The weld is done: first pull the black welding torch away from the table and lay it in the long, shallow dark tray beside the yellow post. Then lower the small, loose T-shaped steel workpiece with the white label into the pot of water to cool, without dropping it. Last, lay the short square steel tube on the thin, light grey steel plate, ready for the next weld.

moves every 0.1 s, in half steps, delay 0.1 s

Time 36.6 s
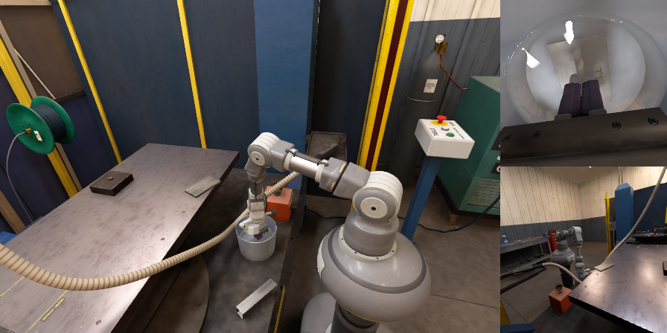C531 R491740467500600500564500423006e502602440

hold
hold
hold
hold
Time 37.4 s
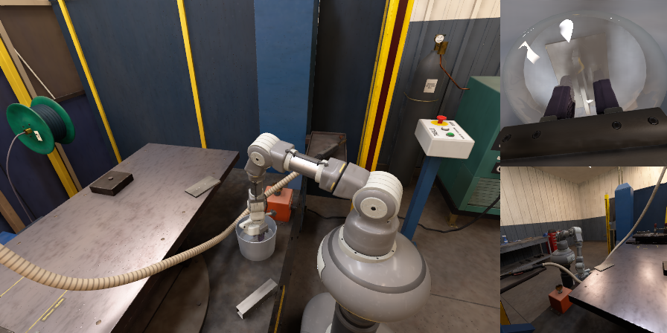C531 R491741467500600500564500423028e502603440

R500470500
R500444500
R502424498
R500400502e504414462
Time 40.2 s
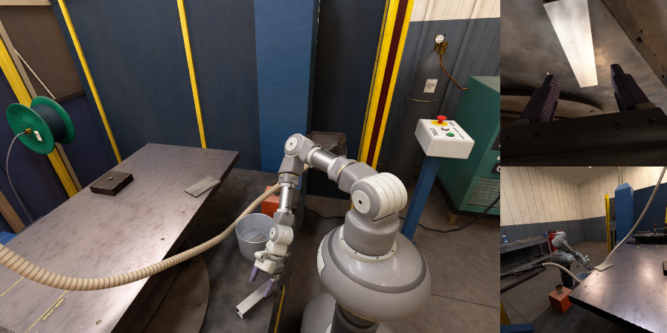C531 R490730397461586468564500423071e537621472

hold
hold
R498510498
R495522495
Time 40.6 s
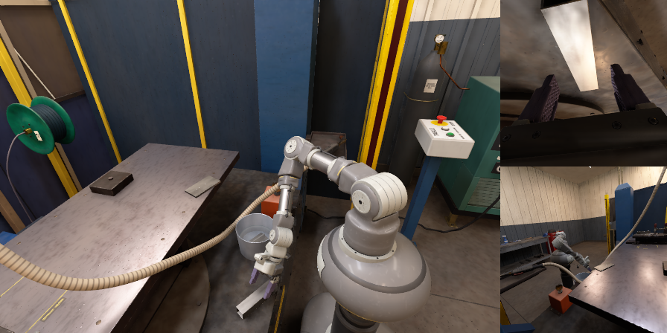C531 R490732397461586468564500423071e537622472

R490540490e491542492
R484550486500500500493e486550487
R481552484e485554485
R483544484502500500489e483546482
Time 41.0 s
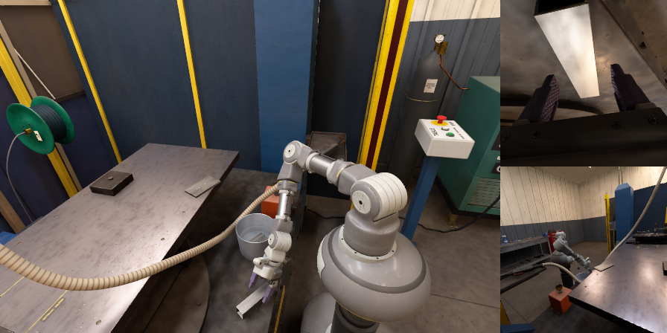C531 R488738396461586468564500423071e534630470

R486534487e486532487
R491522492e490520490
R495512497500500500500e495510495
R498504498e498506498
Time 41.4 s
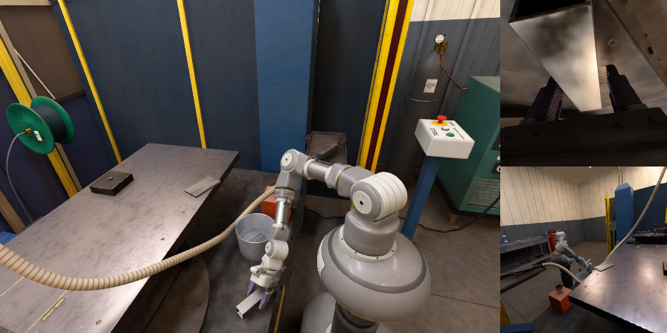C531 R486744394461587469564501423060e532635468

Re502504500
R500500500500500500460
R500500500500500500460
R500500500500500500460
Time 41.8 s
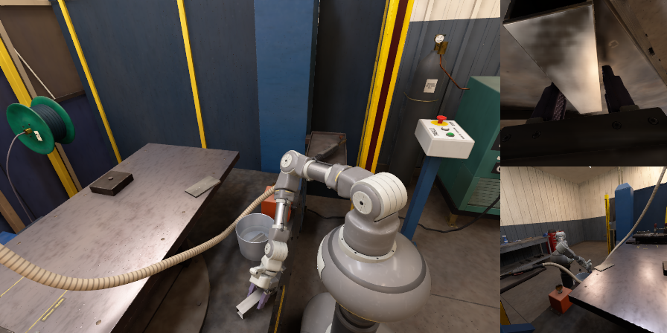C531 R486745394461587468564500423044e532635468

R500500500500500500490
R500500500500500500490
R500500500500500500490
hold
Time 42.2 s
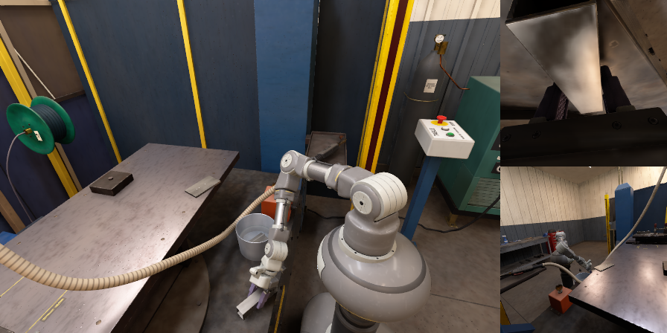C531 R486745394461587468564500423044e532635468

hold
hold
hold
R500488502
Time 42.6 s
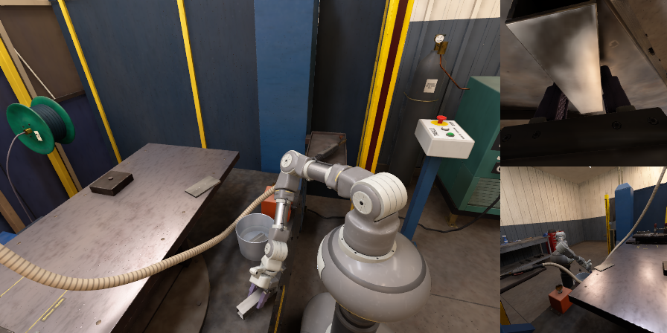C531 R486745394461587468564500423044e532635468

R499472506502500500500
R494448517505502503500
R491428531511506504500
R486408554517508506500
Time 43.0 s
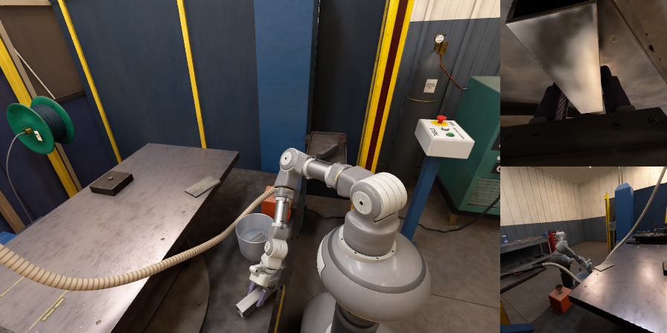C531 R485740395460587470563502423044e532628469

R483398570523512507500
R478396585527514508500e515386507
R475398591530516511500e518390502
R472400594531516509500e518392494
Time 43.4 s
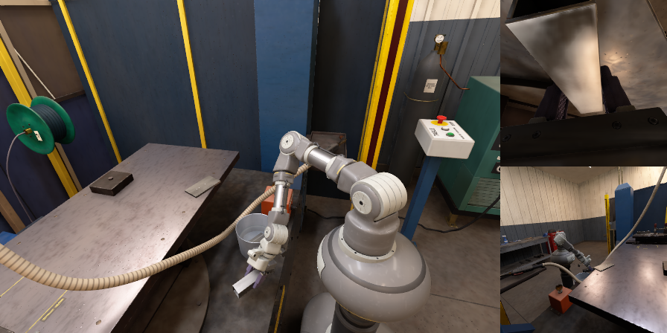C531 R482723408455588486557516419044e534608470

R470398592531514509500e512384482
R467396587529512506500e510380471
R464392582527510506500e510378461
R460390575525508505500
